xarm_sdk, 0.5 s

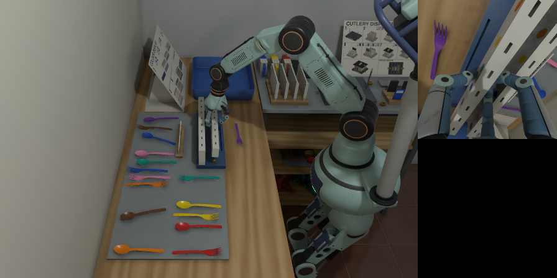R 498 -225 949, 12 5 -99, 99 0 12, 24, tips 0 -28 147, 13 10 143, -13 10 143. Base. Camera 530 1086 1973, -1 -76 -65, -100 0 2
arm.set_servo_cartesian([498.1, -224.6, 949.0, 173.3, -3.0, 90.4])
arm.set_gripper_position(146)
arm.move_thumb(0.0, -27.8, 146.7)
arm.move_index(13.2, 9.5, 142.9)
arm.move_middle(-13.3, 9.6, 143.4)
base.move(0.0, 0.0, 0.0)

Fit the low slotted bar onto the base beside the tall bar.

arm.set_servo_cartesian([501.7, -226.5, 938.4, 172.2, -2.6, 90.7])
arm.set_gripper_position(58)
arm.move_thumb(0.0, -14.0, 141.5)
arm.move_index(10.9, 3.1, 140.6)
arm.move_middle(-10.2, 2.0, 140.5)
base.move(0.0, 0.2, 0.0)
